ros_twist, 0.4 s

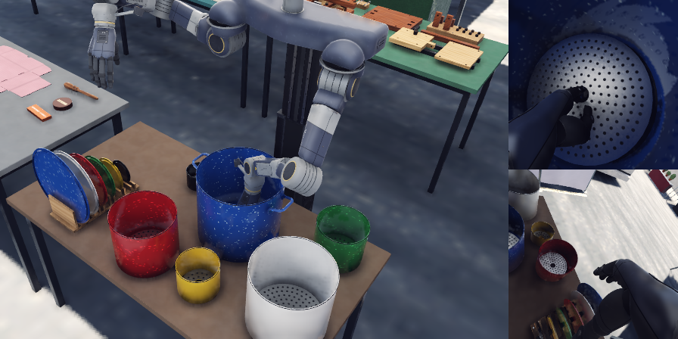R 403 -404 576, -12 -8 -99, 81 57 -14, 96, tips 15 -12 123, 21 106 124, 4 106 125, -13 107 122, -28 104 102. L 182 10 57, -50 15 -85, -83 21 52, 35, tips 23 -76 100, 25 -136 106, 7 -116 124, -10 -38 59, -21 -37 54. Base. Camera 1255 737 1345, -63 -44 -64, -60 80 5

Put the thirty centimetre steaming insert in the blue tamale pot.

right_twist: {linear: {x: 0.000, y: 0.000, z: 0.000}, angular: {x: 0.00, y: 0.00, z: 0.00}}
right_gripper: {position: 0.096}
right_thumb: {thumb_x: 0.000, thumb_y: 0.000, thumb_z: 0.000}
right_index: {index_x: 0.000, index_y: 0.000, index_z: 0.000}
right_middle: {middle_x: 0.000, middle_y: 0.000, middle_z: 0.000}
right_ring: {ring_x: 0.000, ring_y: 0.000, ring_z: 0.000}
right_little: {little_x: 0.000, little_y: 0.000, little_z: 0.000}
left_twist: {linear: {x: 0.001, y: -0.001, z: -0.003}, angular: {x: 0.00, y: 0.00, z: 0.00}}
left_gripper: {position: 0.034}
left_thumb: {thumb_x: 0.000, thumb_y: 0.000, thumb_z: 0.000}
left_index: {index_x: 0.001, index_y: 0.004, index_z: 0.006}
left_middle: {middle_x: 0.000, middle_y: 0.000, middle_z: 0.000}
left_ring: {ring_x: 0.000, ring_y: 0.000, ring_z: 0.000}
left_little: {little_x: 0.000, little_y: 0.000, little_z: 0.000}
cmd_vel: {linear: {x: 0.000, y: 0.000}, angular: {z: 0.000}}
